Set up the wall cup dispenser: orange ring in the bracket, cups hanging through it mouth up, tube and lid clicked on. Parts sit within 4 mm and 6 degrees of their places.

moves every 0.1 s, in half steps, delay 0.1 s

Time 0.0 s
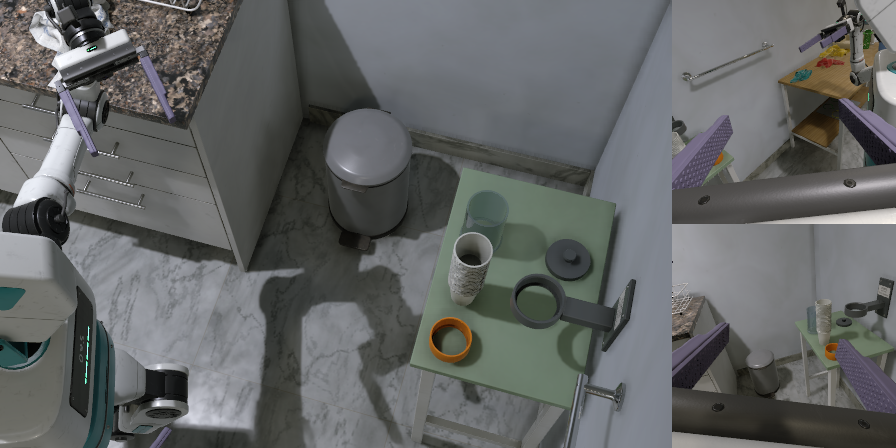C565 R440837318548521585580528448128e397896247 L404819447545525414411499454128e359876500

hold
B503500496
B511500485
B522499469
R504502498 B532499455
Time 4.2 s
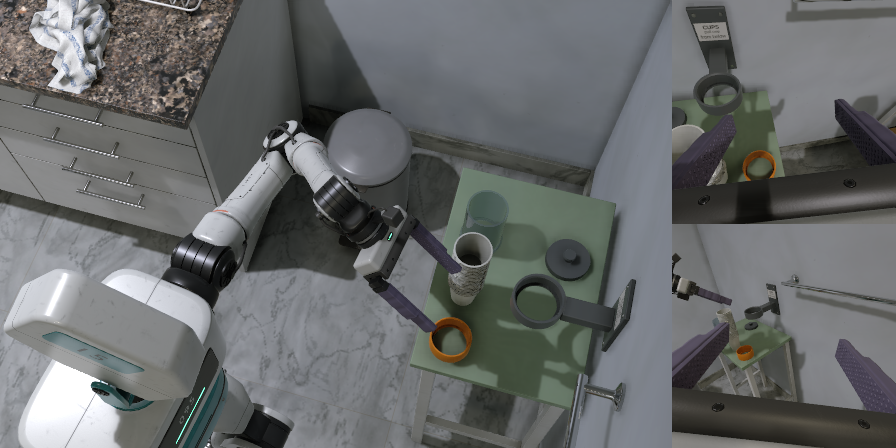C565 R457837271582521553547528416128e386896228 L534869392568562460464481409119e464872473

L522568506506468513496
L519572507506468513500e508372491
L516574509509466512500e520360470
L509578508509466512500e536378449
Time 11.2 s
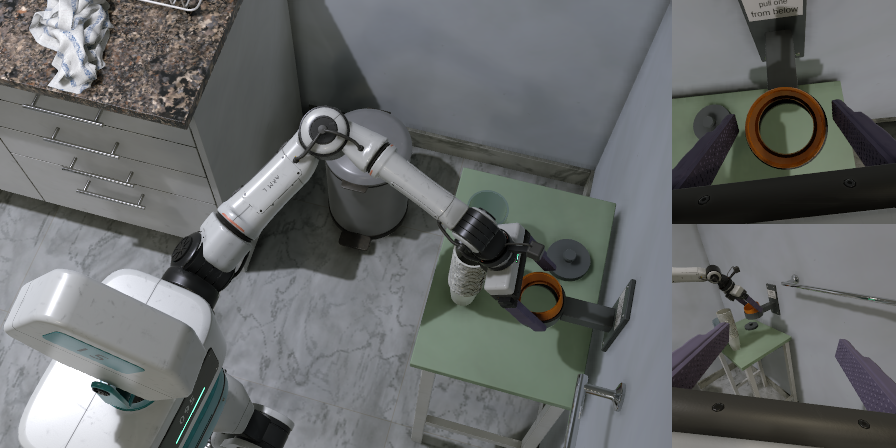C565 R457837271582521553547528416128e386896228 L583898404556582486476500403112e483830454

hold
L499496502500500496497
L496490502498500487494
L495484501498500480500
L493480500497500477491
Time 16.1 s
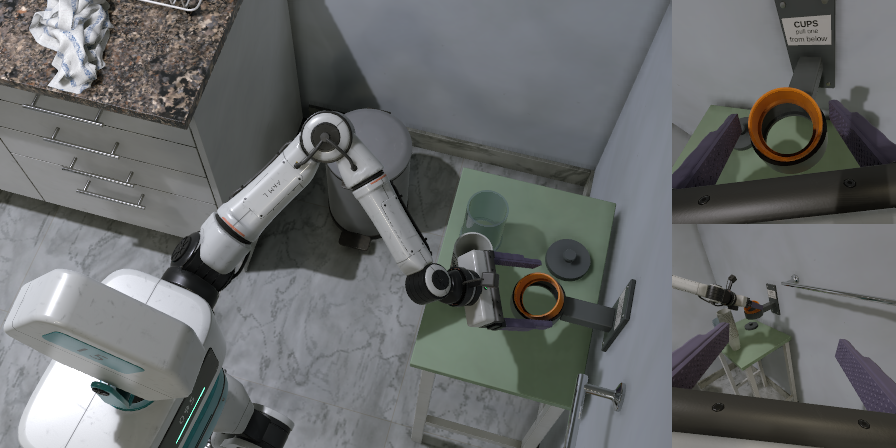C565 R457837271582521553547528416128e386896228 L581894404582556514510511401105e485825449

hold
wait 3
L500500500500500500493
hold
L501496503498500503500
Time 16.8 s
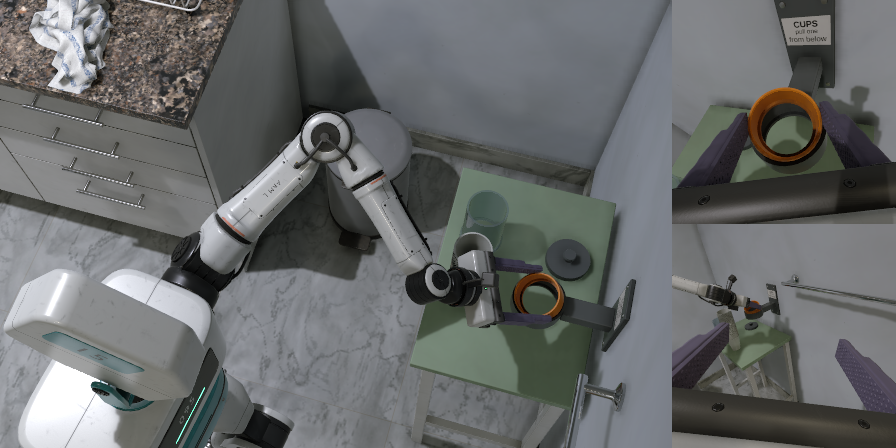C565 R457837271582521553547528416128e386896228 L581894404582556514510511401084e485825449

L501492503497500510500
L502488504495500516500
L505486503494498522500
L505486503489500526500
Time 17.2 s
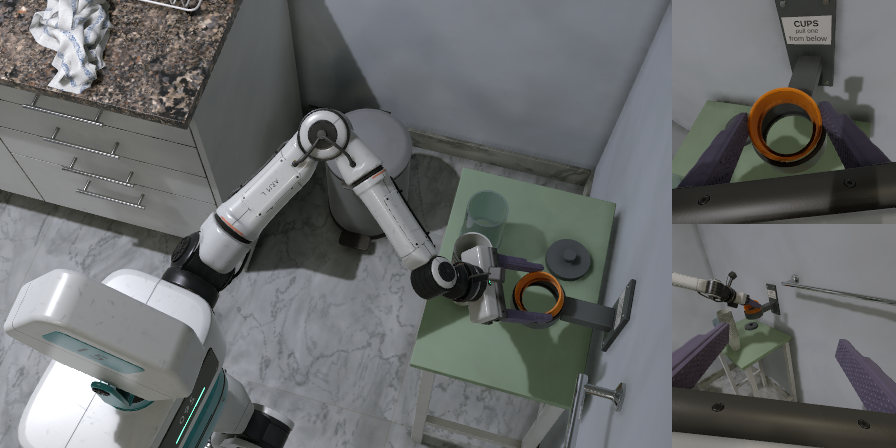C565 R457837271582521553547528416128e386896228 L582892405576563512509509401084e483822449

L504488500486500531500
L504490500487500530500
L504494498490500524500
L502498501494500515500
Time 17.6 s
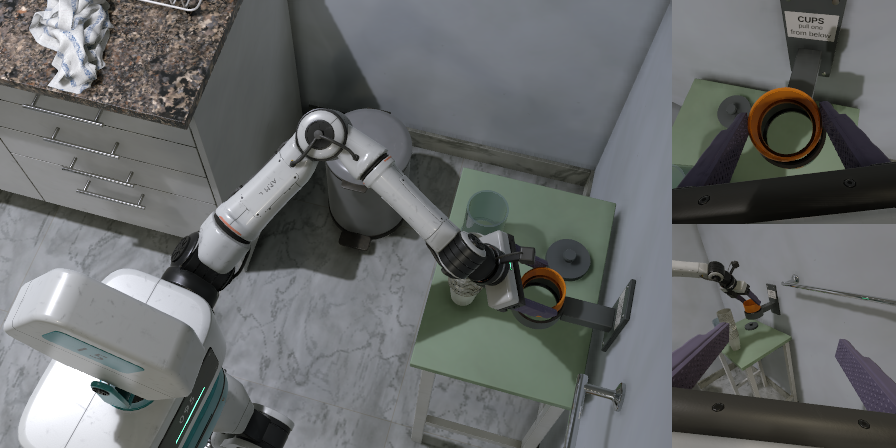C565 R457837271582521553547528416128e386896228 L583889405563578507508502400084e484821447

hold
hold
hold
hold
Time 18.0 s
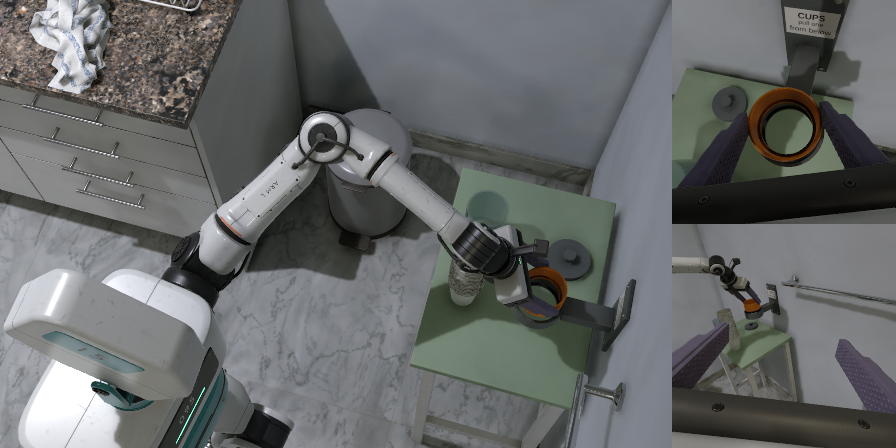C565 R457837271582521553547528416128e386896228 L583889405557582504508500400084e485821446

L498508499499500502500
L499518497
L501522498
L500522500
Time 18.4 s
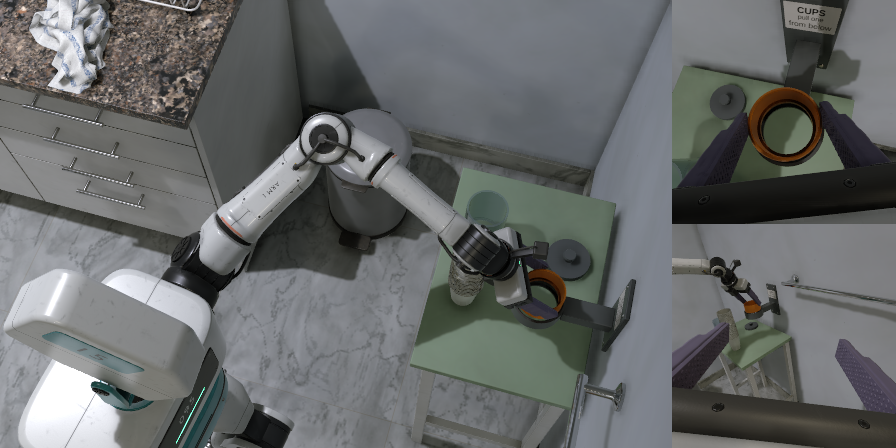C565 R457837271582521553547528416128e386896228 L583892405557582504508499400084e485822446

L500524500
L500532500
L500520500
hold
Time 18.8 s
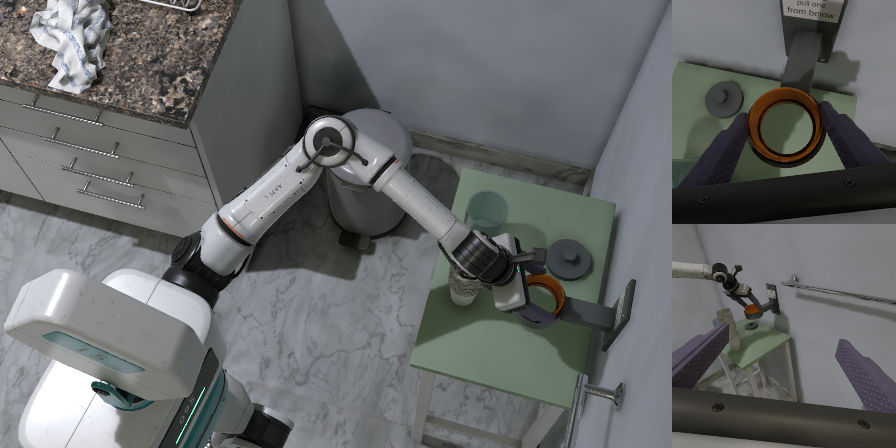C565 R457837271582521553547528416128e386896228 L583897405557582504508500400084e486823446

hold
hold
L500500500499500502528
hold
hold
